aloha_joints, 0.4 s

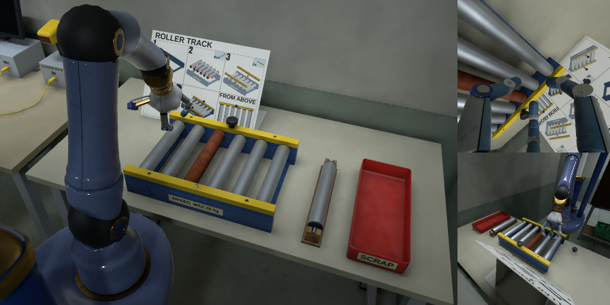R joints 12 8 21 123 -6 26 2, 509 68 165, 40 7 -91, 89 18 41, 48, tips 0 -32 146, 28 16 146, -28 16 146. Torso joints 537. Base. Camera -332 -387 841, 72 24 -65, 33 -94 2
[0.205, 0.143, 0.372, 2.140, -0.097, 0.447, 0.037, 0.34, 0.000, -0.032, 0.146, 0.028, 0.016, 0.146, -0.028, 0.016, 0.146, 0.537, 0.000, 0.000, 0.000]

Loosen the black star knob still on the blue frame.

[0.170, 0.355, 0.171, 1.806, -0.096, 0.662, 0.529, 0.34, 0.000, -0.033, 0.146, 0.027, 0.016, 0.146, -0.029, 0.016, 0.146, 0.537, 0.000, 0.000, 0.000]
